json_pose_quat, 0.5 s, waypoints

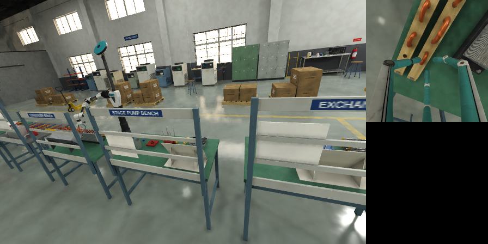R 450 -515 39, 0 0 -100, 100 -1 0, 38, tips 0 -26 200, 22 13 199, -22 13 199. Base. Camera 2020 2133 1079, -83 -37 -41, -35 93 -13
{"arm": {"position": [0.450, -0.515, 0.039], "rotation": [0.001, -0.710, -0.704, -0.001], "gripper": 0.038, "thumb": [0.000, -0.026, 0.200], "index": [0.022, 0.013, 0.199], "middle": [-0.022, 0.013, 0.199]}, "base": [0.000, 0.000, 0.000]}

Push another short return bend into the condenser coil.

{"arm": {"position": [0.450, -0.514, 0.023], "index": [0.022, 0.012, 0.199]}}
